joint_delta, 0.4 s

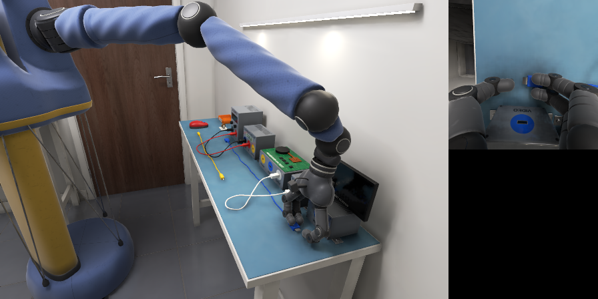R joints 112 77 119 42 54 49 89, 83 -1183 10, -14 12 -98, 65 76 0, 29, tips 0 -27 159, 15 23 158, -15 26 160. Torso joints 721. Base. Camera -471 -1287 491, 77 48 -42, 53 -85 0

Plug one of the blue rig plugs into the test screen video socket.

R498478452558520442488502t500500500i500505504m500500500 B500500500
